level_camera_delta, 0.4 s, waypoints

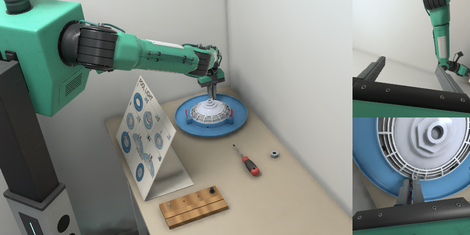R 42 1154 1769, 0 100 0, -95 0 -32, 7. L -299 795 1609, 95 -27 14, 27 96 2, 110. Base. Camera 1202, -6 58 81, 99 10 0

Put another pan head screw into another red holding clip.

R499503500500561500493 L501500500500501500500 B500500500
